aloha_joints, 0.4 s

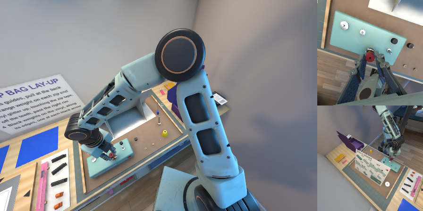R joints -37 43 60 112 -47 54 -142, 82 444 949, 0 0 -100, 99 -12 0, 25. Torso joints 392. Base. Camera -5 158 1526, 63 19 -75, 29 -96 0
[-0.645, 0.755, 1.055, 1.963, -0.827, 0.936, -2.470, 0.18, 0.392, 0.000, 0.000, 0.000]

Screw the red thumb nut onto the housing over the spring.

[-0.655, 0.765, 1.040, 1.967, -0.842, 0.922, -2.460, 0.10, 0.392, 0.000, 0.000, 0.000]
